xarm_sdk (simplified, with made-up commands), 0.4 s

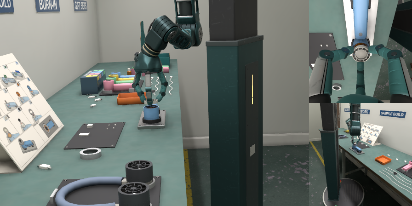R 112 184 90, 0 0 -100, -100 -1 0, 40, tips 0 -27 152, 26 15 152, -24 14 152. Base. Camera -670 1327 379, 54 -81 -21, -84 -55 -5
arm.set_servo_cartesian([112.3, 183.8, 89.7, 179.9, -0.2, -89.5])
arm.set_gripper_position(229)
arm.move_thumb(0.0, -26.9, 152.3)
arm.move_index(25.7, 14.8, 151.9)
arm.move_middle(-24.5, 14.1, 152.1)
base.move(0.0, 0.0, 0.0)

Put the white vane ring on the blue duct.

arm.set_servo_cartesian([113.1, 184.0, 78.6, 179.8, -0.2, -89.5])
arm.set_gripper_position(144)
arm.move_thumb(0.0, -16.5, 148.4)
arm.move_index(12.2, 7.1, 146.4)
arm.move_middle(-11.2, 6.6, 146.6)
base.move(0.1, 0.0, 0.0)
